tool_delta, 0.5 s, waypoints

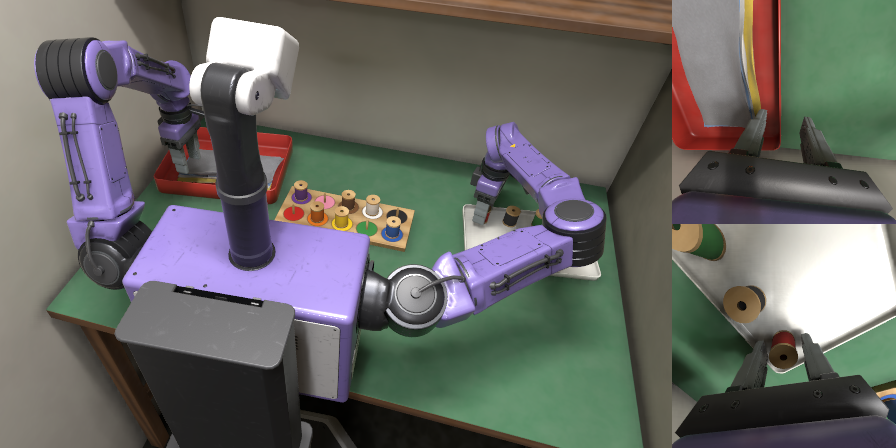R 377 867 910, 0 100 0, -51 0 -86, 48. L -342 771 975, 1 100 0, -31 0 -95, 48. Base. Camera 1699, 1 71 70, 100 -2 0

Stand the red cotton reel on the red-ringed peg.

R500500500500500500474 L500500500
